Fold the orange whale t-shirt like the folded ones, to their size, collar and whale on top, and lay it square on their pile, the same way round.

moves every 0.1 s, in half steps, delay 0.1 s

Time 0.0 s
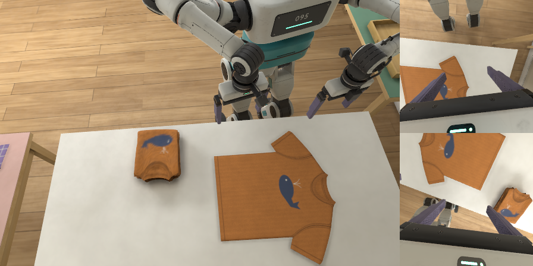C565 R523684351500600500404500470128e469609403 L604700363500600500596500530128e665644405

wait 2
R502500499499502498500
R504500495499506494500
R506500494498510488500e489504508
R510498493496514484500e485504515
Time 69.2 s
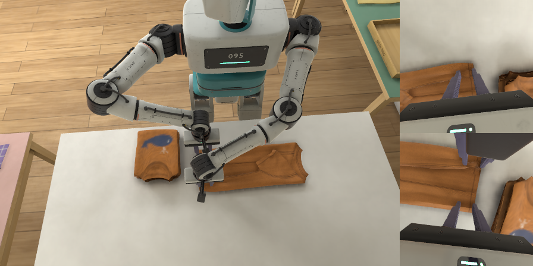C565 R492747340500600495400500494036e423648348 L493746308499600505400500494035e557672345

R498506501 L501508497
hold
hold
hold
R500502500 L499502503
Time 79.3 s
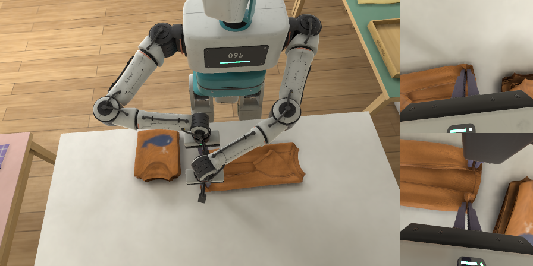C565 R492749340501600495400501494007e417674352 L494749309500600505400500494006e558673345

R514476501 L514476501501500497495
R517474502499500498500 L517474502
R519472501 L517472502
R521472500 L521470500
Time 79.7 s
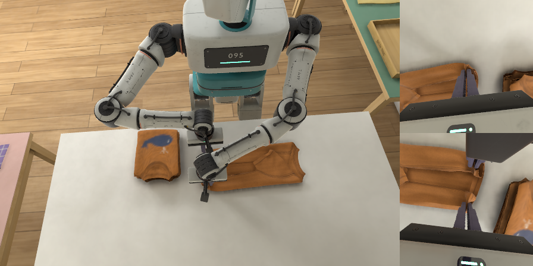C565 R496743340502600494400502494007e420672350 L498743309501600505400501494006e562670343

R523472501501500497500 L523472501501500497500
R524472503 L525472500
R526470502 L526470502
R530470500501500497500 L529470503501500497500
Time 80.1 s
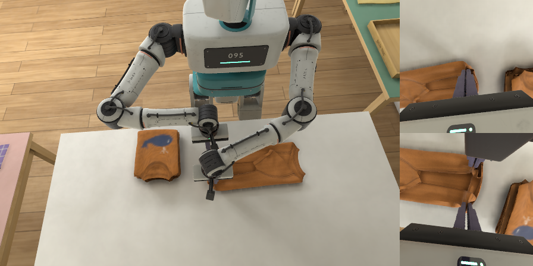C565 R502736341503600495400503494007e424669347 L504736309502600505400502494003e568667341

R530468502 L531470504
R531468504 L531468504501500497500
R533468503499500498500 L533468503501500497500
R533468503 L535468502
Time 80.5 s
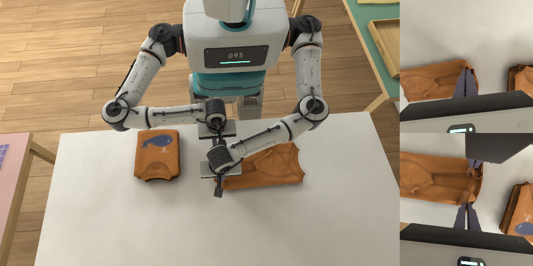C565 R509729341505600495400505494007e430666344 L511729310504600505400504494003e575663340

R532468501501500497500 L533468503501500497500
R535466502 L535466502
R538466502501500497500 L535466502501500497500
R539466501 L538466502e527478499
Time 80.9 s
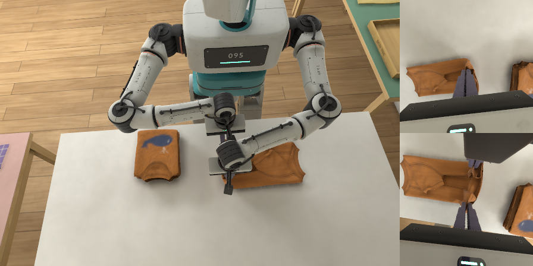C565 R516722342506600495400506494007e437663341 L518722311505600505400505494003e582660340

R538466502501500497500 L540466503501500497500e533474503
R540466503 L543464504501500497500
R545466503498500496500 L545466503503500496500
R547468502498500496500 L547468502501500497500
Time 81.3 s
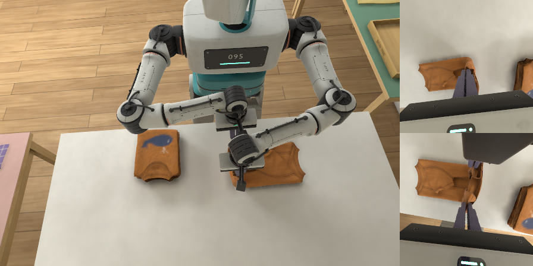C565 R527713342508599495401508494007e446659339 L528714311507600506400507494003e589655341

R548474504501500497500e542480493 L547476502500500496500
R549484503501500497500e543482495 L548484504
R549496503 L549494503501500497500
R549508503501500497500 L549508503501500497500
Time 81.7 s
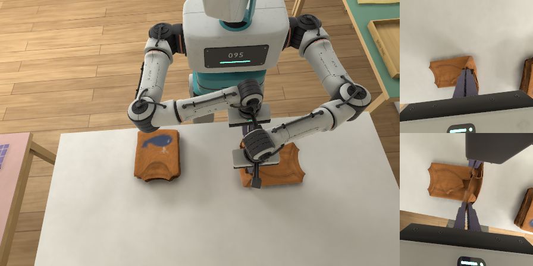C565 R536711343509599495401509494007e456656338 L538711312509599505401509494003e598653343

R549514503500500496500 L548516501503500496500
R547524502 L548524504
R545530503 L545530503501500497500
R543534504500498496500 L542534502
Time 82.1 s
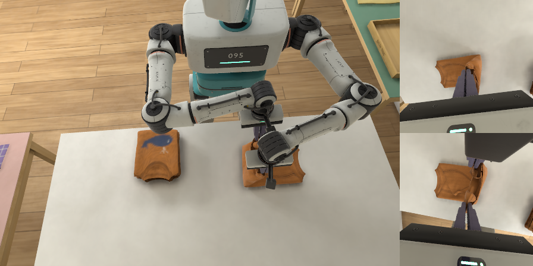C565 R546715344511599496401511494007e465658338 L548716313510599506401511495003e606656345

R539534501 L540534503500500496500
R537534501e529528503 L538534502e513508502
R536534503499500498500e530530504 L535534502e526516511
R533534503498500496500 L535534502499500498500e526518511
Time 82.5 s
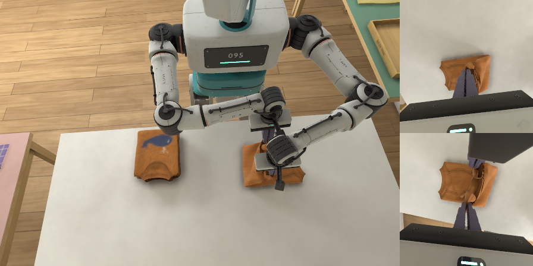C565 R556724344513599495401513493007e472664338 L558724313513599506401513495003e613659347

R532532501500500496500 L533534503e526514511
R530532502 L530532502
R530530502 L530530502501500497500
R530530502499500498500 L530530502
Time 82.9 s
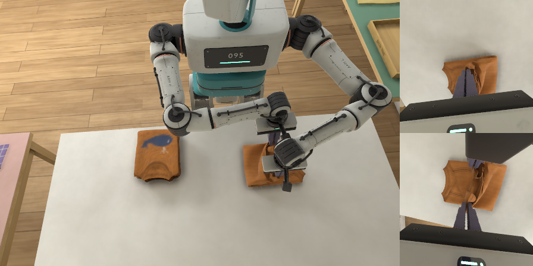C565 R562730345514599496401514493007e477668340 L564730314514599506401514495003e618662349

R529528503500500496500 L529528503
R528526501 L528526501499500498500
R529526503 L526526502
R526524502499500498500 L526526502501500497500
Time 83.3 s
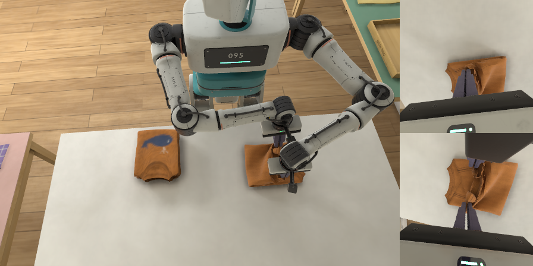C565 R568736345516599496401516493007e482672341 L570736314515599506401516495003e622665352

R526522502 L526524502
R523522501 L523520501
R522520502499500498500 L521518500499500498500
R519518501 L519518501
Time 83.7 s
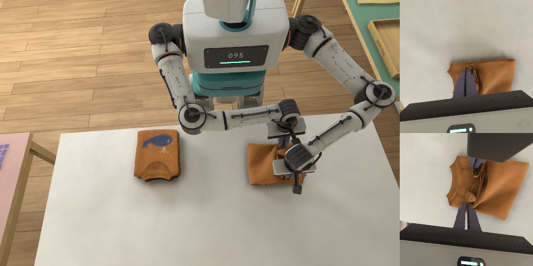C565 R573741346517598495402517493007e487674343 L575741315516598507402517495003e625667354

R516514500501500497500 L517516502
R509508500 L512510501
hold
R501500502
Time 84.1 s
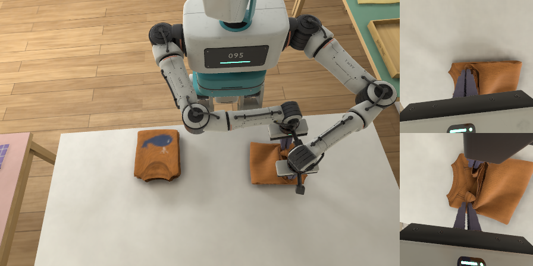C565 R575743346518598496402518493007e488676344 L578744315517598506402517495003e626668355

hold
hold
R502500499500500500512 L500498500500502500515
L498496501
L500496500
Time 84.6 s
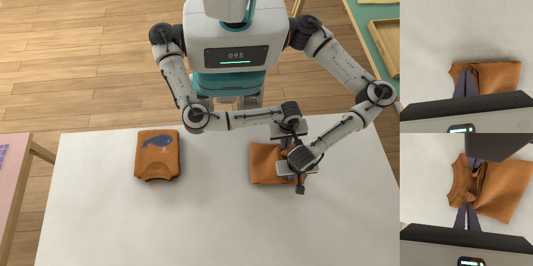C565 R576743346518598496402518493007e489676344 L577743315517598506402517496003e626668355

R500496500500500500507 L499494498499500498500
R497488499 L497488499
R493480499500500500497 L493482499
R488478499 L488478499
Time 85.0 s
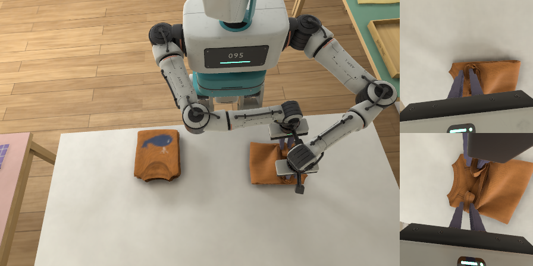C565 R575741346518598496402518493017e488675344 L577741315517598506402518496018e625667354

R484480500500500500497e486482491 L485478501502500499494
R476486497 L476486502502500499496
R466492496 L466494500500500500494
R461498496501500497500 L462498500499500498500
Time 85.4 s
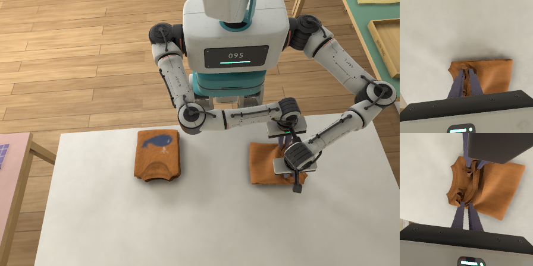C565 R570738345518598496402518493013e483672341 L571737315518598506402518496012e622666352

R464500497 L463500499501500497500e467494481
R471510497 L472508499501500497500
R481520499502500499500 L481518499499500498500
R488524499501500497500 L488526499499500498500
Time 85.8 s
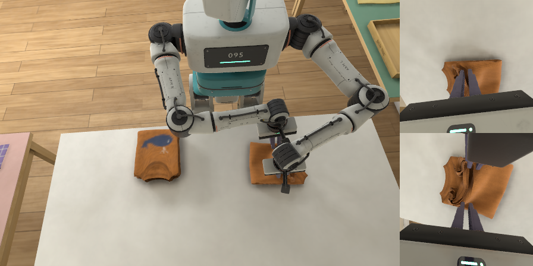C565 R564739345520598496402519493013e475674340 L565738315520598507402520496012e616666349

R493522499 L493524499
R503516501499500498500 L503516501501500497500
R513510500500500496500 L513510502500500496500
R523506501 L523506501500500496500
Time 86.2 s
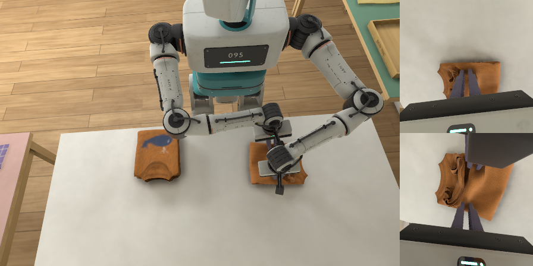C565 R564743344522597496403522493013e474676340 L565743315522597506403522496012e615668348

R530504502500500496500 L530504502500500496500
R535502502500500496500 L535502502500500496500
R533502503500500496500 L535502502500502496500
R533502503501500493500 L532502501502502495500
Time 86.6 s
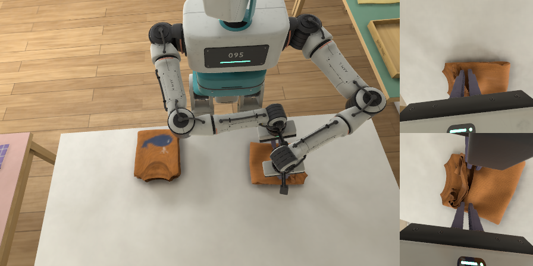C565 R570744345525597496403525493013e479678342 L572744315525597506403525496012e618668350

R532502501500500491500 L530502502501500493500
R530500500500500491500 L531502499500500491500
R530500500501498493500 L531500499500500491500
R531502499501498493500 L530500500501500493500
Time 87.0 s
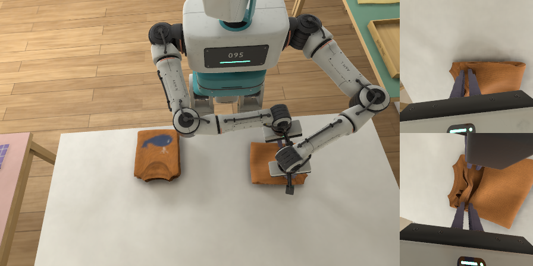C565 R577744345530595497405530493013e482679343 L579744315530595507405531496012e620667351

R531502499500500491500 L530500500501500493500
R531500499500500491500 L532500501500500491500
R530498500500500491500 L532500501500500491500
R528498501501500493500 L528498501501500493500
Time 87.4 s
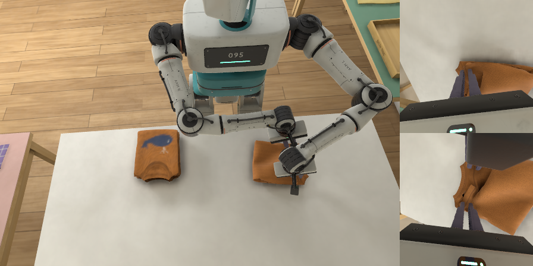C565 R584744345536593497407536492013e485681344 L585744315536593507407536496012e622667352

R525496500502500495500 L523496501502500495500
R519488501500500496500e511490499 L518488499e506486506
R513480502499500498504 L513480500499500498504
R507472501 L507472501500500500500
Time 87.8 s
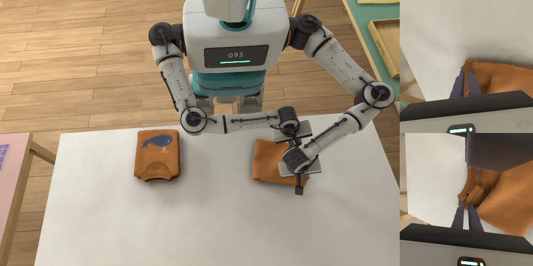C565 R589742345539592497408539492013e487680345 L590742315539592507408539497012e624665353

R502468499500500500509 L502468499500500500510
R493466499499500503500 L493466499499500503500
R482466501499500507508 L483466502501500506514
R470464500499500512500 L470464500501500511500
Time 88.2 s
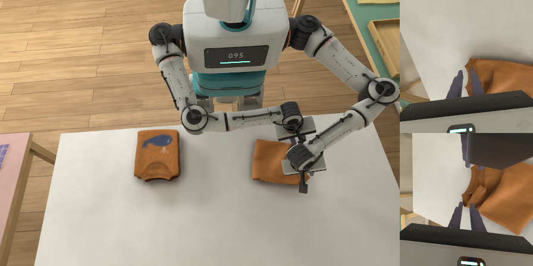C565 R588735345538593497408538492029e488676344 L590735316537592507407538497029e625662354

R459466499499502514507 L459466499499500514507
R453472501500502516500 L453472501500498516500
R450478500501500518505 L451478501501498518506
R450486500500500516500 L450486500500500516500
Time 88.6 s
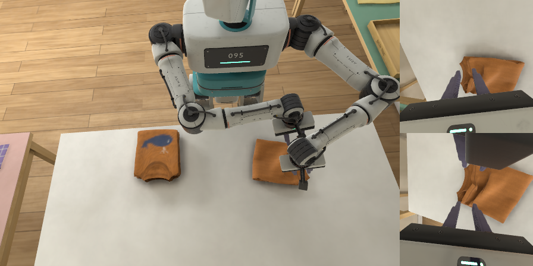C565 R577728345526597496404526493042e485670342 L579728315525597507403526496042e624660353

R450492500500500516505 L448492501499500514504
R448496501500502516500e486480494 L445496500500498516500e485496492
R445498500500502516504 L444498498500498516504e486498491
R440498498500500516500 L441498500500500516500
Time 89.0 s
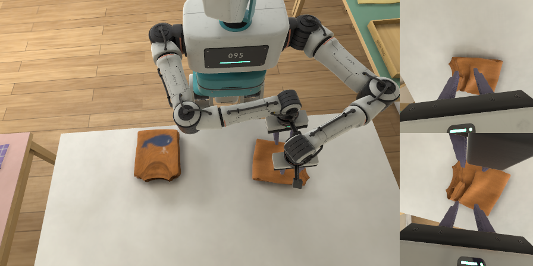C565 R568727345516599495401516494051e482666340 L569727315515599506401516495050e621660351

R443498499500500516500 L442498502499500514500
R464500501 L464500501500500509500
R488500502 L488500499
hold
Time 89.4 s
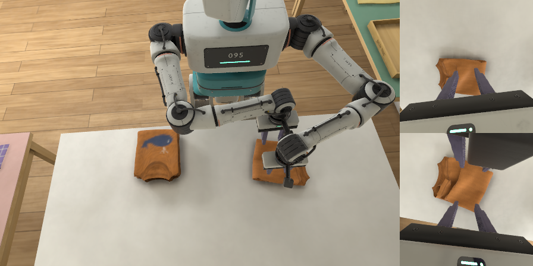C565 R558726345508600495400507494051e478665340 L559726315507600506400507495050e619661350

hold
R489506506501504497500 L486506503498504496500
R479512511502508495500 L472512506499508494500
R477516512502510492500 L466516509500508491500
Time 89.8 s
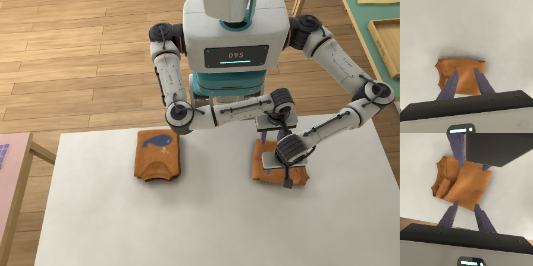C565 R556727346509599495400509496051e475667339 L557727316509599505400509497050e616662348

R481516510501510490500 L470516507500508491500
R482518509501508493500 L472518506498510492500
R483518507499508494500 L476518506499510494500
R488518507499508494500 L480518506501510493500
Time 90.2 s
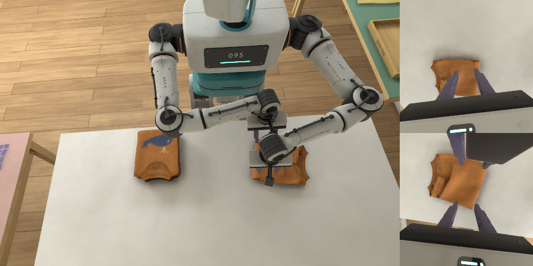C565 R551731348515599494401516504051e467670338 L550731317516599504401516505050e608663345

R493520504501508493500 L484520504501508493500
R495522503501508493500 L486522503499508494500
R496522502498508492500 L490522503498508492500
R499524503498506492500 L490524503498508492500
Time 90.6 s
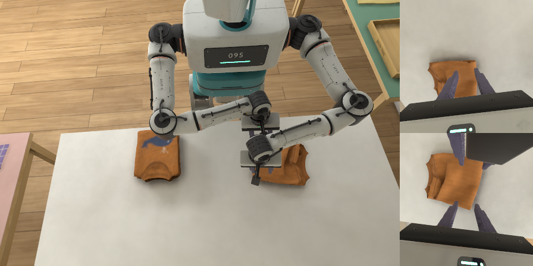C565 R550736349520598493403520509051e463674339 L547735318521598503403521510050e602664343

R499526503501506493497 L490526503499508494500
R501524502502504495500 L494526501500506496500
R500522500498504496500 L496522502
R500522500499502498500 L498520501499502498500
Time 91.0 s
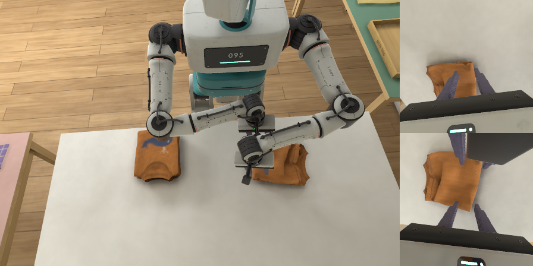C565 R550741349524597492404525513048e460679339 L545741319526597501404525515050e598667342

R500518500 L500518500
R500516500e500502500 L500518500
R500516500 L500516500e500502500
R500514500 L500514500
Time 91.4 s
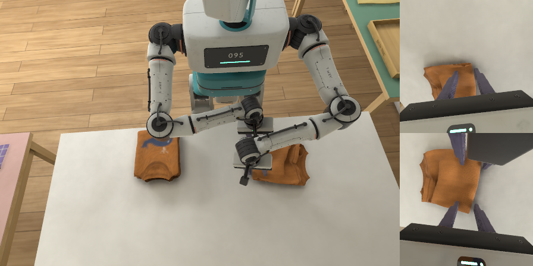C565 R550745349525597492404526513048e460680340 L545745319526596501405526516050e598669342

R500512500 L500512500
R500508500
hold
hold
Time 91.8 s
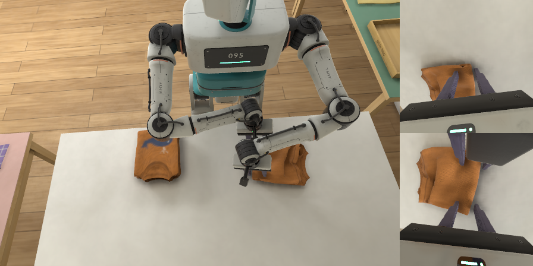C565 R550747349525597492404526513048e460681340 L545747319526596501405526516050e598669342

L500500500
R502502499501500506500 L500504500501500506500
R502504499501500511500 L502506499501500511500
L504506500502500508500
R500502500 L502506499
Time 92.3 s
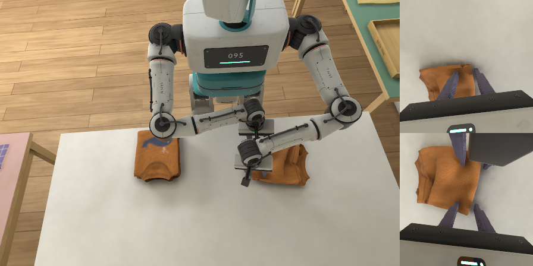C565 R550748349520598492403521513048e463680340 L546748319521598501404521516050e601670343

R500502500 L500504500
R500504500 L501504502
R501504502 L501504502
R500504500 L502506499
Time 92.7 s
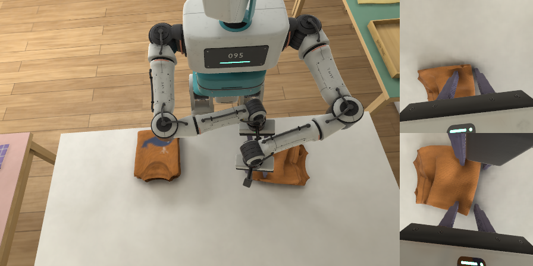C565 R550748349520598492403521513048e463681340 L546749319521598502403521516050e601670343

R502504499 L502506499
R502504499501500502500 L502506499
R500504500 L502506499
R500504500500500500495 L503506501500500500492
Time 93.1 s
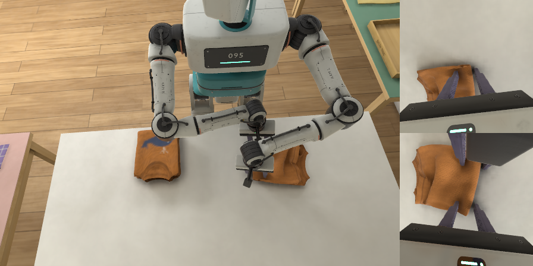C565 R551749349519598492403520513048e464681340 L546749319521598502403521516050e601671343

R502504499
R502504499
hold
R499504498
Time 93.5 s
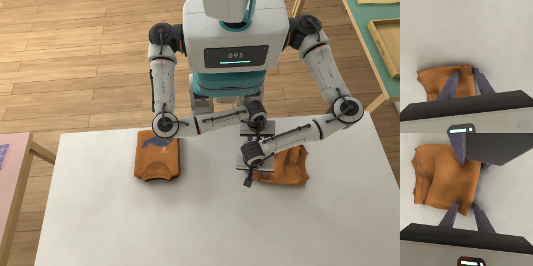C565 R551750349520598492403521513043e464681340 L546750319521598501403520516043e601671344

R499504498
R499506498500500500493 L500506500500500500490
L502506499500500500490
R500504500500500500497 L500506500500500500503
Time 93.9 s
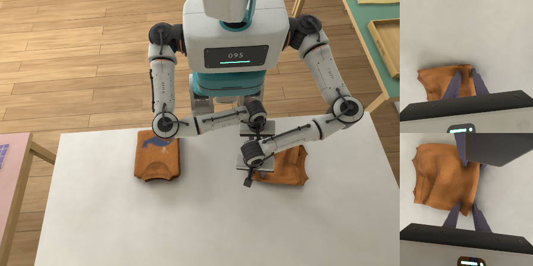C565 R551750349520598493403521513036e464681340 L546750319521598501403521516032e601671344

hold
R502506499500500500492 L500506500500498500494
hold
L499506498500500500490
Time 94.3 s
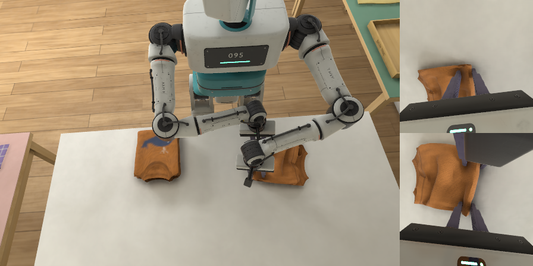C565 R551750349520598492403521513026e464682340 L546750319521598501403521515034e601671344

L499506498500500500490
R499506498
L498504501501502502503
R499506498500500500493 L498506501501502502494
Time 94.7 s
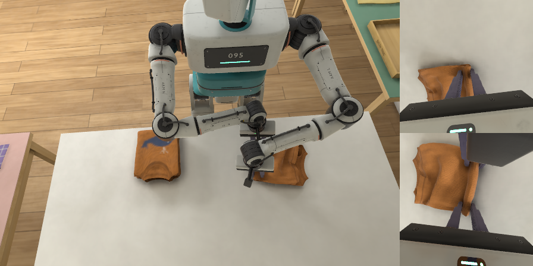C565 R551750349520598492403521513026e464682340 L546750319522598501403521515025e601671344

hold
hold
L498508501501500502490
L498508501501500502490
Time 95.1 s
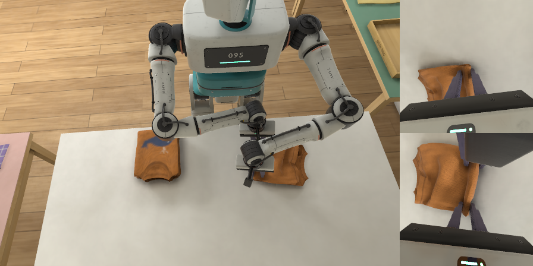C565 R551750349521598492403521513021e463682340 L546750319521598501403521516023e601671344

L500506500
R499508498499500503490 L500506500502500499491
R499508498499500503490 L500508500
L500508500501500502500
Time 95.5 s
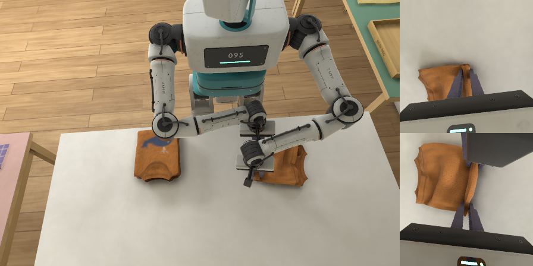C565 R551750349521598492403521513013e464682340 L546750319522597501404522515020e601671343

R496508500
R500500500500500500500 L500502500500500500500
L499502498
R499504498
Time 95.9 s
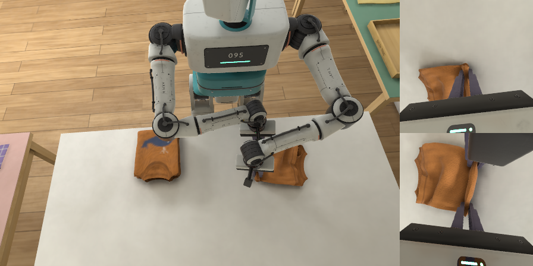C565 R552749349521597492403522513012e464682340 L546750319522597501404522515013e601671343

hold
hold
R499504498501500502494 L500504500500500500493
R500504500501500502494 L500504500500500500493
